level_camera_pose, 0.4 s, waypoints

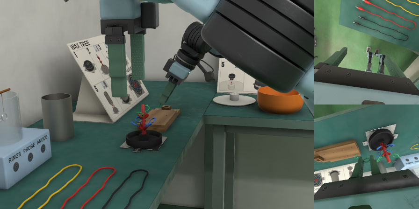R 12 299 1191, -50 86 10, -25 -3 -97, 20. L -45 124 617, 0 100 0, 17 0 99, 110. Base. Camera 416, -1 26 97, 100 2 0
R503575548450586510475497403020 L489531404500600500517500599110 B500500500

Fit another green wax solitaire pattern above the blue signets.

R500574531432572513477496403017
